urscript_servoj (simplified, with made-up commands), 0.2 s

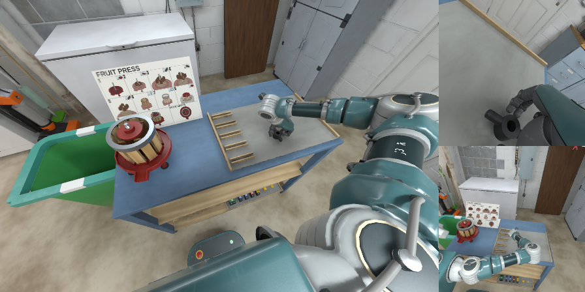R joints 88 67 -113 98 57 -91 135, 467 -443 34, -1 0 -100, -11 -99 0, 49, tips 15 15 124, 24 79 126, 7 79 125, -10 40 66, -22 39 59. Torso joints 710. Base. Head -18 55. Camera 121 -28 591, 54 -18 -82, -32 -95 0
servoj([1.5275, 1.1756, -1.9713, 1.7187, 0.9917, -1.5817, 2.3492])
rq_move(125)
set_thumb([0.015, 0.015, 0.124])
set_index([0.024, 0.079, 0.126])
set_middle([0.007, 0.079, 0.125])
set_ring([-0.010, 0.040, 0.066])
set_little([-0.022, 0.039, 0.059])
set_torso([0.710])
set_base([0.000, 0.000, 0.0000])
set_head([-0.3223, 0.9617])

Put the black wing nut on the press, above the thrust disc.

rq_move(149)
set_thumb([0.015, 0.019, 0.124])
set_index([0.024, 0.074, 0.126])
set_middle([0.007, 0.075, 0.125])
set_little([-0.021, 0.039, 0.059])
set_base([0.000, 0.000, -0.0002])
set_head([-0.3206, 0.9612])
